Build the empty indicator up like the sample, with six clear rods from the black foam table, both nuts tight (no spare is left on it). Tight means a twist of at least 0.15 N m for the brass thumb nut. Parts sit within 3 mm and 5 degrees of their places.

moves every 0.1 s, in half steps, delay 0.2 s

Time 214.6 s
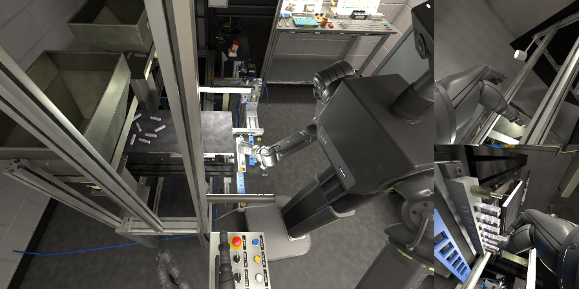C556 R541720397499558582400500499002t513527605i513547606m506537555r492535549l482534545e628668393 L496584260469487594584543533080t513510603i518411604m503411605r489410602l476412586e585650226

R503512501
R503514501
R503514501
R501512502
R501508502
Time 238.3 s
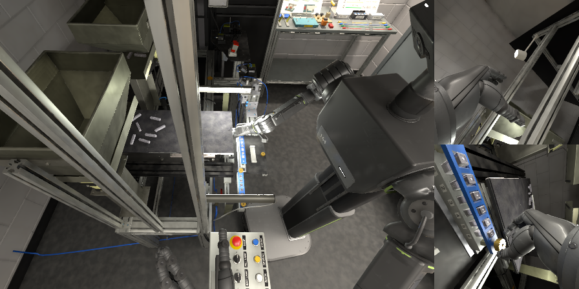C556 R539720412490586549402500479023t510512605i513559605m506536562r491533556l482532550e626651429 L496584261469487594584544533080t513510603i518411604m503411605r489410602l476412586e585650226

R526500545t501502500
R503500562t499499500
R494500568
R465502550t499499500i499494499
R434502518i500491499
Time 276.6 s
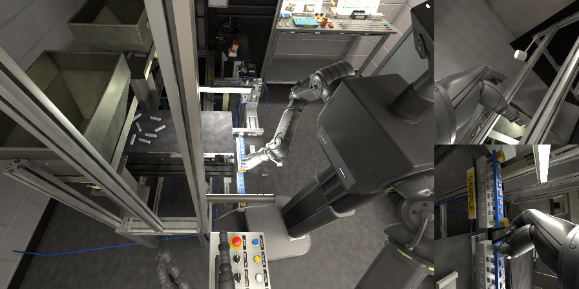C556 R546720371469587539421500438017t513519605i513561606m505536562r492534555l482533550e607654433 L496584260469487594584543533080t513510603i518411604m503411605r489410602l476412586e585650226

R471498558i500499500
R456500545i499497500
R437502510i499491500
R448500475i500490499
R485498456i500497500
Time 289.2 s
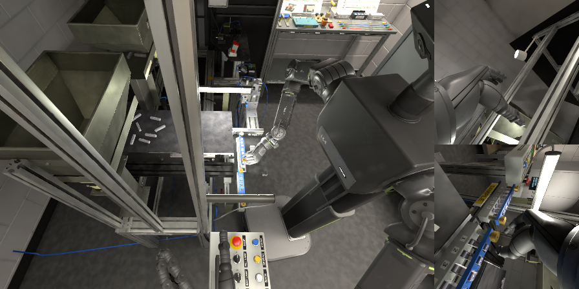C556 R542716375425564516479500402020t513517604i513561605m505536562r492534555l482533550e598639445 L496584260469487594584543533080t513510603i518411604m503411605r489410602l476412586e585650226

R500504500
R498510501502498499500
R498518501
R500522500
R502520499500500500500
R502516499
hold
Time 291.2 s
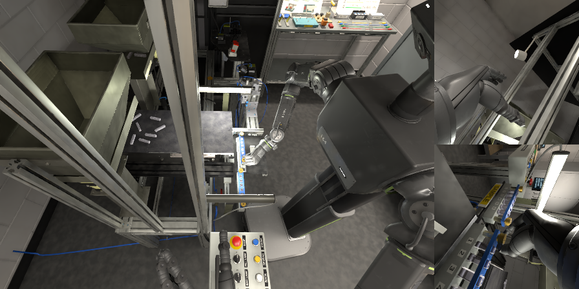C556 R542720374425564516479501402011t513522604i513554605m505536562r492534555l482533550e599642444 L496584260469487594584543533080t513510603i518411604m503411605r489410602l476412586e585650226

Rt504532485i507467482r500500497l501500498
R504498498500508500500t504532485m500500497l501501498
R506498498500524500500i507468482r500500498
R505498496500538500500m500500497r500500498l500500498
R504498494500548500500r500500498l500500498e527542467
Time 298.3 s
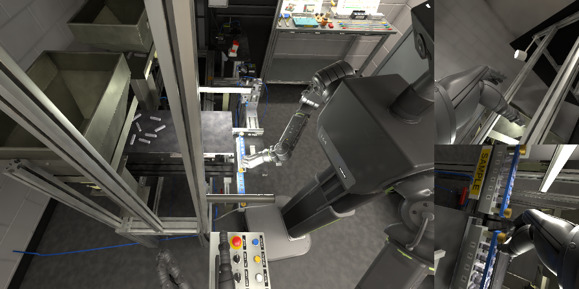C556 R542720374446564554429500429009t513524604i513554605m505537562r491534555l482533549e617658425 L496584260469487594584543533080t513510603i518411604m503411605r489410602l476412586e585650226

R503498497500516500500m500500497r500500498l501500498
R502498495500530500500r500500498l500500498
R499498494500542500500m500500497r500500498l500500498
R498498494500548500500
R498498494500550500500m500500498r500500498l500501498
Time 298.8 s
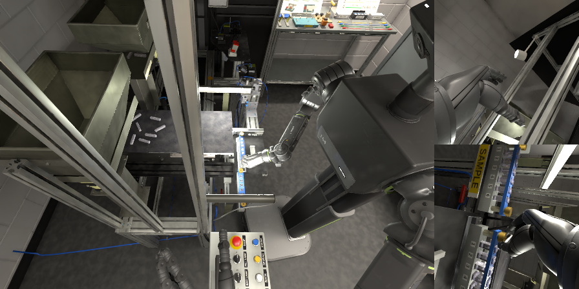C556 R541720375453564561421500438006t512526604i513552605m505537557r492534551l482533546e619661420 L496584260469487594584543533080t513510603i518411604m503411605r489410602l476412586e585650226

R499498494500550500500i506470484m500500498r500501498
R501498493500536500500
R504498494500522500500t507532484m500501498r500501498l500501499
hold
hold
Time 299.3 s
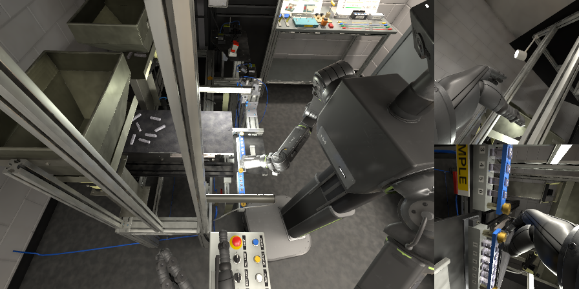C556 R541720375470564571408500461007t510525604i513551604m505537554r492535549l482534544e622667407 L496584260469487594584543533080t513510603i518411604m503411605r489410602l476412586e585650226

hold
hold
R502498499500500500500
hold
Rt509532484i506472485r500501499
R504498498
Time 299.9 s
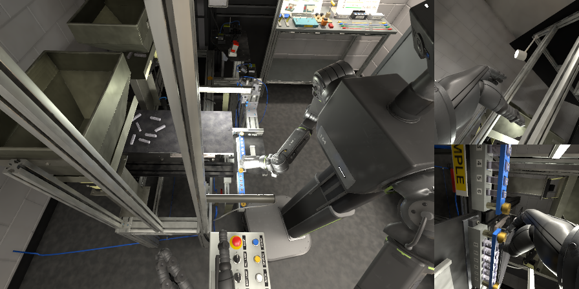C556 R541720375471564572407500463007t510525604i513551604m505538553r492535548l482535543e622667407 L496584260469487594584543533080t513510603i518411604m503411605r489410602l476412586e585650226

R502500499500500500500
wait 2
R502498499
hold
Rt505518494i503485494
Rt499500500i500500501
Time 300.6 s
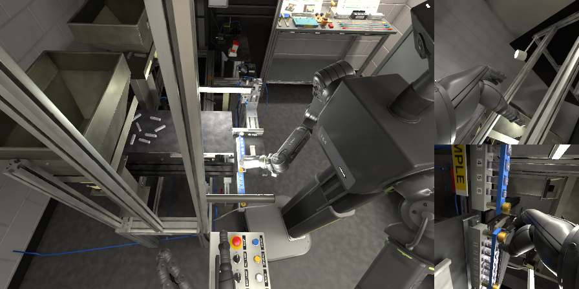C556 R541720375471564571407500462007t511525604i513551604m505538553r492536547l482535543e622667407 L496584260469487594584543533080t513510603i518411604m503411605r489410602l476412586e585650226

Rt500499500i500501500
Rt500499500i499501500
Rt501499499i500501499
Rt501498500i500502500
Rt502494500i500507500m500499503r500500502l500500501
Rm500499506r500499503l501498503
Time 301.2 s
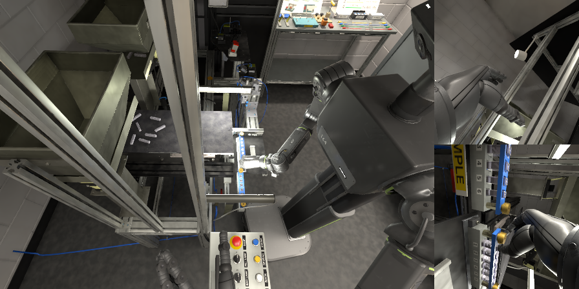C556 R541720375471564572407500463013t511521604i513555605m505538553r492536547l482535543e622667407 L496584260469487594584543533080t513510603i518411604m503411605r489410602l476412586e585650226

Rt501497500m500499506r500498506l500498504
Rt501500500m500500505l500499502
Rm500500504r500500503l500500501
Rr500500503l501500501
Rr500500502
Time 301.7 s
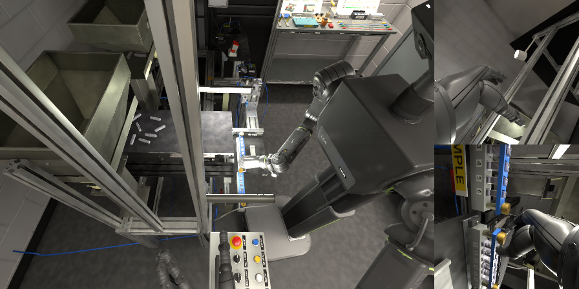C556 R541720375471564572407500463019t513517604i513561605m505536562r492534554l482533547e622667407 L496584260469487594584543533080t513510603i518411604m503411605r489410602l476412586e585650226

Rl500500501
Rr500500501l500500501
Rl500500501
R503500501500498500500l500500501
R506500498500486500500l500500502
R509498496500472500500
R510498498500460500500
R509498501500454500500
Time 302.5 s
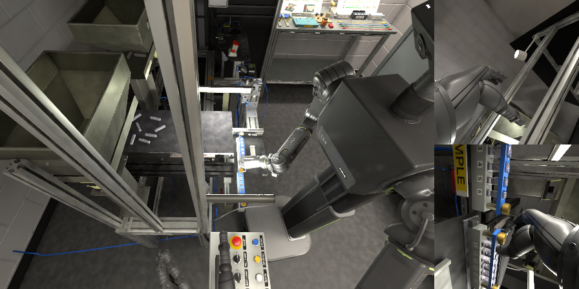C556 R541720374467564570409500458019t513517604i513561605m505536562r492534556l482533550e622666409 L496584260469487594584543533080t513510603i518411604m503411605r489410602l476412586e585650226

R508500503499466498500
R503500503499480498500
hold
hold
hold
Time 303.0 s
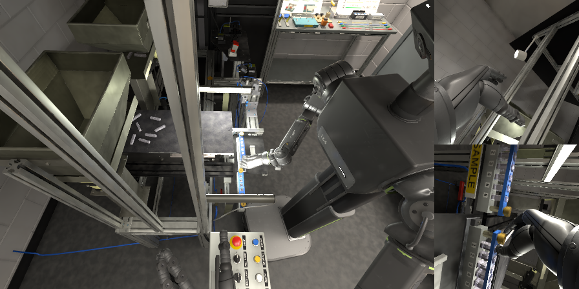C556 R542720374454564562420501440019t513517604i513561605m505536562r492534556l482533550e620662418 L496584260469487594584543533080t513510603i518411604m503411605r489410602l476412586e585650226

R503498501
Rt500504500i500497500
hold
Rt500504500i500497500
Rt500504500i500497500
Ri500497500
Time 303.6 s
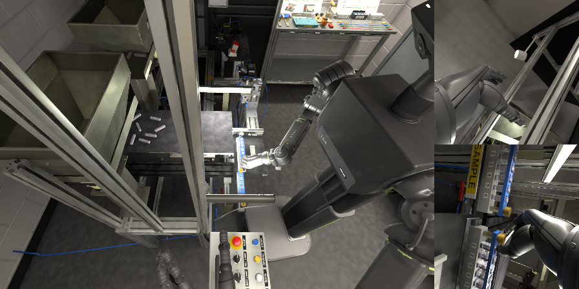C556 R542720374454564562420501440012t513522604i513557605m505536562r492534556l482533550e620662418 L496584260469487594584543533080t513510603i518411604m503411605r489410602l476412586e585650226

Rt500499500
Rt500498500i500497500
Ri500497500
Rt500501500i499500500
Rt501514497i501489497m500500499r500500499l500500499
Rt503526491i504477491m500500497r500500497l501500498
Rt504533485i506470484
R502500499500508500500i504470484m500500497l501500498
R499502498500522500500t503532485i502470483m500500497r500500498l500500498
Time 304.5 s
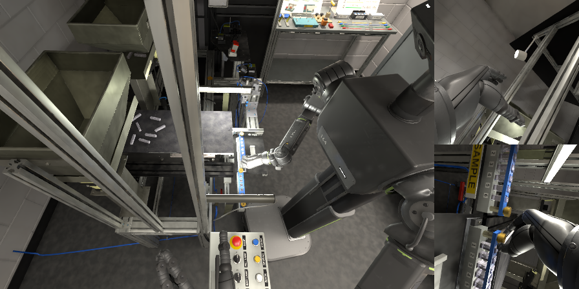C556 R542720374454564561420501440008t514524604i517553605m505537560r492534553l482533549e620662418 L496584260469487594584544533080t513510603i518411604m503411605r489410602l476412586e585650226

R496500500501538502500r500500498
R495500498501546502500t503528487i505473486m500500497r500500498l500500498
R497498499500542500500t504530486i505472486r500500498e513528425
Rt505531485m500500498r500500498l500501498
Rt505532484i505472485m500500498r500500498
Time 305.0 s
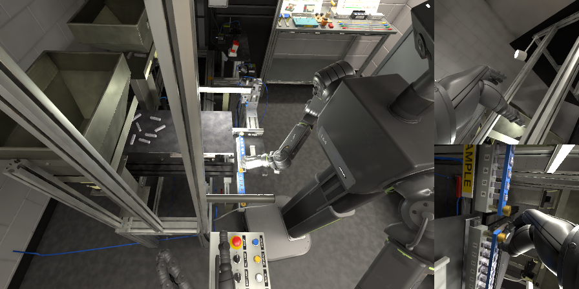C556 R541720374466564569410500456007t512524604i513552604m505537556r492534551l482533546e622667407 L496584260469487594584543533080t513510603i518411604m503411605r489410602l476412586e585650226

R503498501m500501498r500501498l500501498
hold
hold
hold
Rt506532484r499501499l500501499
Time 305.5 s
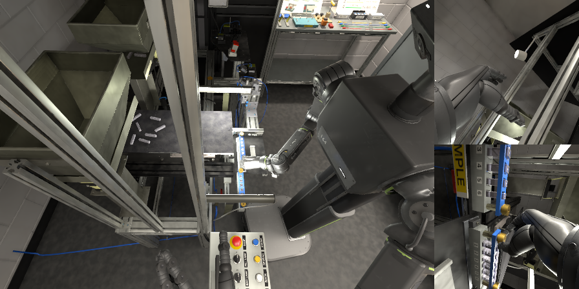C556 R541720374472564572407500464008t512525604i514552604m505538553r491535547l482535543e623667405 L496584260469487594584543533080t513510603i518411604m503411605r489410602l476412586e585650226

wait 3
R502498499501516502500e510508458
R499498498501530502500e517514427
R499498498500530500500
hold
Rt508532484i504473486r500501500
hold
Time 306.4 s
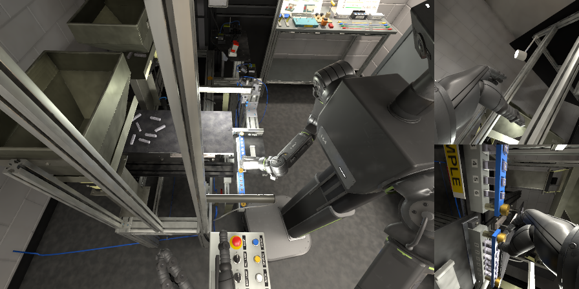C556 R541720374482564575403500476007t511525604i514552604m505538553r491535547l482535543e625669396 L496584260469487594584543533080t513510603i518411604m503411605r489410602l476412586e585650226

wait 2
Rt504518494i502485495
Rt499500500i500499500
Rt500499500i500501500
Rt501499500i500501500
Rt501499500i500501500
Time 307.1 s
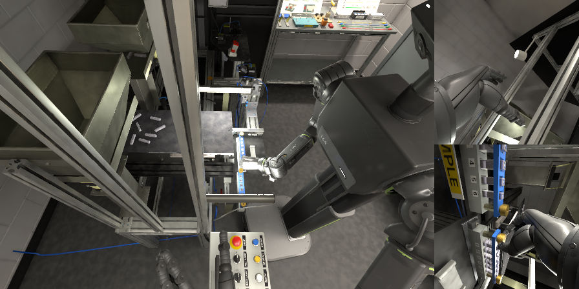C556 R541720374482564575403500477010t511523604i514553605m505538553r491536547l482535543e625669395 L496584260469487594584543533080t513510603i518411604m503411605r489410602l476412586e585650226

Rt500498500i500502500
Rt500494499i499506500m500499503r500498502l500499503
Rt501496500i499507500m500499506r500498503
Rm500499506r500499505l501498505
Ri499501501m500500505l500500503
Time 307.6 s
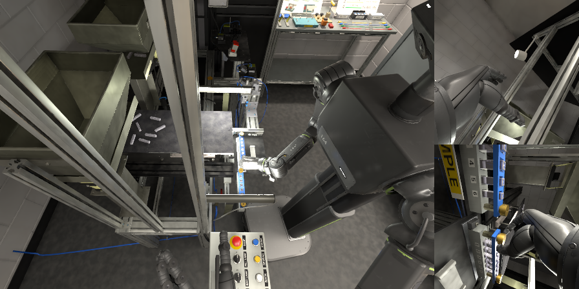C556 R541720374483564575403500477017t512518604i513559605m505537556r491534549l481534545e625669395 L496584260469487594584543533080t513510603i518411604m503411605r489410602l476412586e585650226

Rm500500504r500500502l500500502
Rr500500502l500500501
Rl500500501
Rr500500502
Rl501500501
Rr500500501
Rr500500501
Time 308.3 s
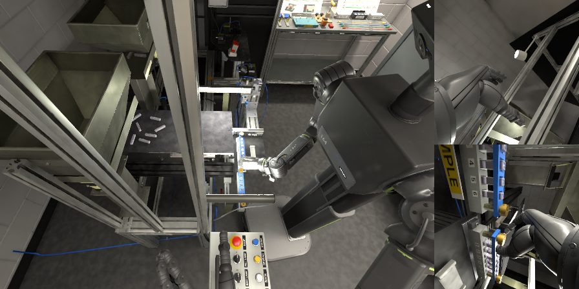C556 R541720374483564575403500477018t513517604i513561606m505536562r492534555l482533550e625669395 L496584260469487594584543533080t513510603i518411604m503411605r489410602l476412586e585650226

Rl500499501
hold
R501500502
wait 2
R503500503500486500500
R506500504500472500500
R508500503500460500500
R507500506498456501500
R507500506500456500500
R507500506500456500500
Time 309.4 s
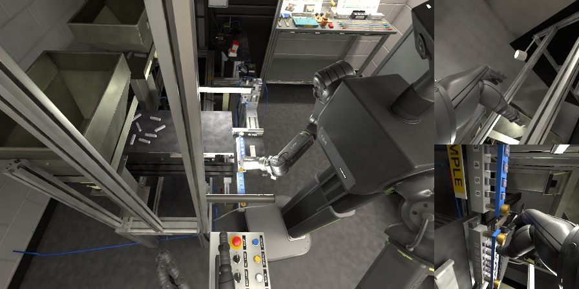C556 R541720374472564572407501463018t513517604i513561606m505536562r492534555l482533550e626667403 L496584260469487594584543533080t513510603i518411604m503411605r489410602l476412586e585650226

R506500504500454500500
R506500504500454500500
R506500504498454501500
R507500506498454501500
R507500506500454500500
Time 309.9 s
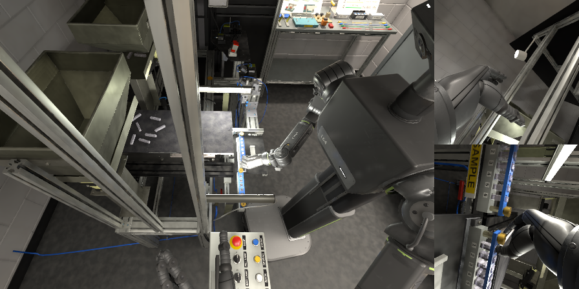C556 R542720374452564560423501437018t513517604i513561606m505536562r492534555l482533550e624661418 L496584260469487594584543533080t513510603i518411604m503411605r489410602l476412586e585650226

R505500507500458500500
R504500505499470498500
R503500503499482498500
hold
hold
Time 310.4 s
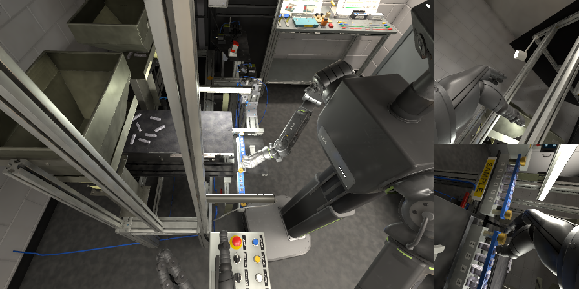C556 R542720374437564544443501418018t513517604i513561606m505536562r492534555l482533550e620654428 L496584260469487594584543533080t513510603i518411604m503411605r489410602l476412586e585650226

hold
Rt500502500i500496500
Rt500505500i500494500
Ri500493500
Rt500504500i501493500
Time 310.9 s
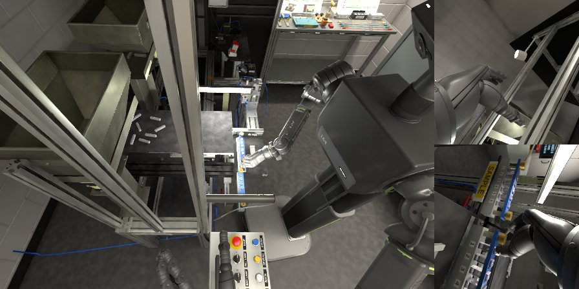C556 R542720374437564543444501417015t513519604i513558606m505536562r492534555l482533550e619654429 L496584260469487594584543533080t513510603i518411604m503411605r489410602l476412586e585650226

Rt500504500i500498499
Rt500504500i500499499
Rt499500500i500495499
Rt501512496i503482495m500500499r500500499l501500499
Rt502524490i505471487m500500497r500500497l501500498
Rt504532484i507465480
R503498501500502500500m500500497l501500498
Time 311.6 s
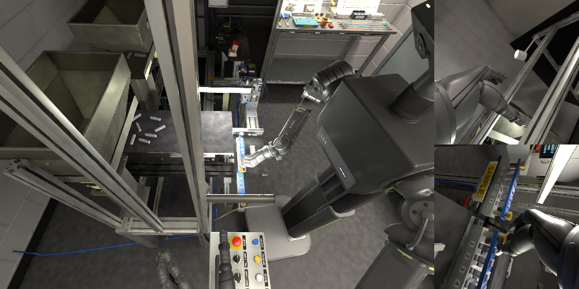C556 R542720374437564543444501417008t513524604i513553606m505536562r492534555l482533550e619654429 L496584260469487594584543533080t513510603i518411604m503411605r489410602l476412586e585650226

R502498499501516502500i506466481m500500497r500500498l501500498
R499498498501532502500r500500498
R499498498501544502500m500500497r500500498l500500498
R498498496500550500500
R497498497500550500500m500500497r500500498l500500498
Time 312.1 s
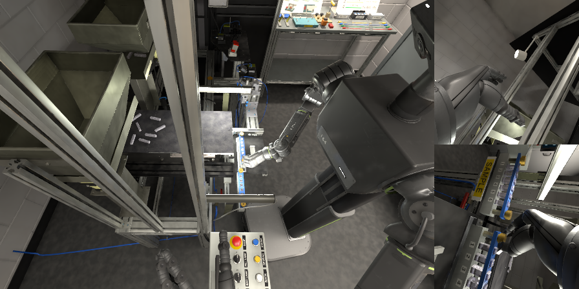C556 R542720374442564550435500424007t512525604i514552605m506537557r492534551l483533546e622657424 L496584260469487594584543533080t513510603i518411604m503411605r489410602l476412586e585650226

R497498499500552500500
R497498499500552500500t506533484i506468482m500501498r500501498l500501498
R497498499500552500500
R497498499500552500500e500534415
R498498501502550499500
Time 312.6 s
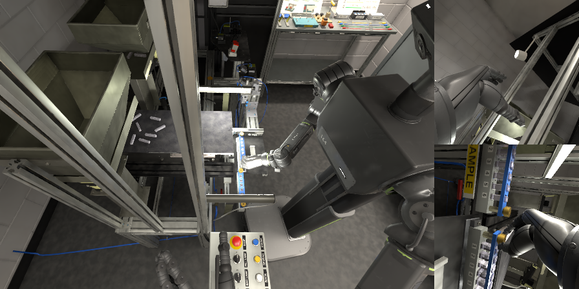C556 R541720374464564568411500454008t511523604i514551605m506538553r492535548l482534543e626665408 L496584260469487594584543533080t513510603i518411604m503411605r489410602l476412586e585650226

R499498503502538499500t508534484r500501499l500501500
R501498502
hold
hold
hold
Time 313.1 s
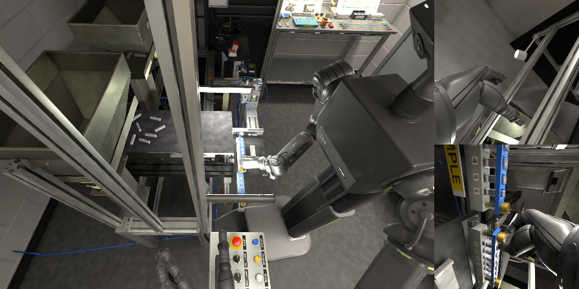C556 R541720375479564574404500472007t512525604i513551605m506538553r492535548l482535543e626668397 L496584261469487594584543533080t513510603i518411604m503411605r489410602l476412586e585650226

hold
R502498499
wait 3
R502500499
hold
Rt508532484i507469483r499501499
R502498499
hold
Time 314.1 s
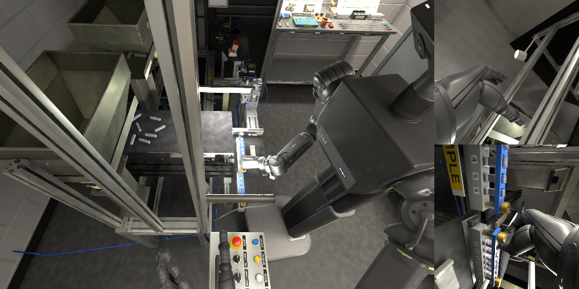C556 R541720375479564574404500472006t513525604i513551605m506538553r491536547l482535543e626668397 L496584260469487594584543533080t513510603i518411604m503411605r489410602l476412586e585650226

Rt504517494i503483494
Rt499500500i500499500r501500500
Rt499499500i500501500
Rt500499500i500501500
Rt500499499i500501499
Rt500498499i500502499
Rt501494500i500507500m500500503r499500502l500500501
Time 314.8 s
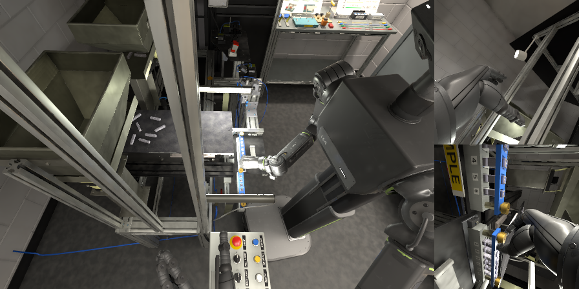C556 R541720375479564574404501472011t512522604i513554605m506538553r492536547l482535543e626668397 L496584260469487594584543533080t513510603i518411604m503411605r489410602l476412586e585650226

Rm500500504r500498505l500498504
Rt501497501m500500505r500499503
Rt500500501m500500505r500499505l500499502
Rm500500504r500499504l500500501
Rm500499504l501500501
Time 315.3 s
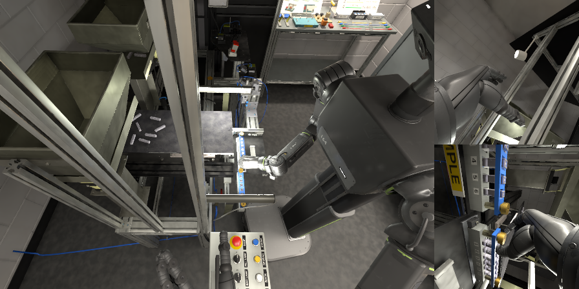C556 R541720375479564574404500472019t513517604i513560605m506537558r492535551l482533547e626668397 L496584260469487594584543533080t513510603i518411604m503411605r489410602l476412586e585650226

hold
Rr500500501l500500501
Rl500500501
Rl500500502
R503498501
R504488498
R505476496
R509456492500498500500
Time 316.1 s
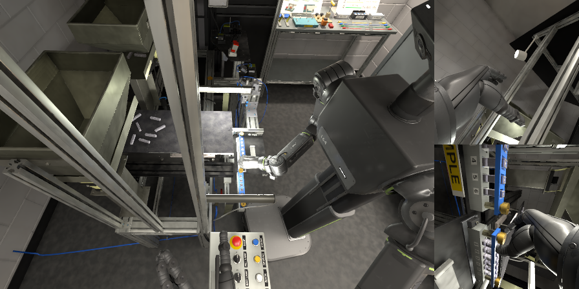C556 R541719375479564574404500472018t513518605i513560605m506536562r492534555l482533550e626668397 L496584260469487594584543533080t513510603i518411604m503411605r489410602l476412586e585650226

R516442491500494500500t500498500i500502500
R535430480500486500500t500493500i500508500
R554428473500478500500t500487500i500513500e562464508
R568432466500474500500t500487500i500513500e572456510
R570442465501474502500
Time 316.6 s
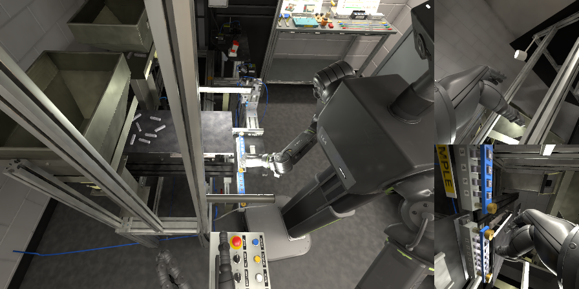C556 R545709372475564572406501466028t513511605i513568606m506536562r492534555l482533550e631665399 L496584260469487594584543533080t513510603i518411604m503411605r489410602l476412586e585650226

R565452468501476502500
R554462474501478502500
R543470479500482500500
R533478486500486500500
R520486491
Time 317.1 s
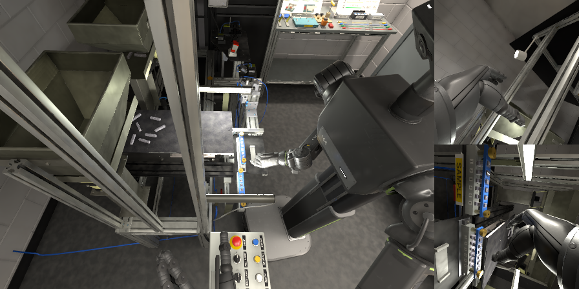C556 R557699365463564567413500451041t513502605i513576606m506536562r492534555l482533550e642657403 L496584260469487594584543533080t513510603i518411604m503411605r489410602l476412586e585650226

hold
hold
R503500501
hold
hold
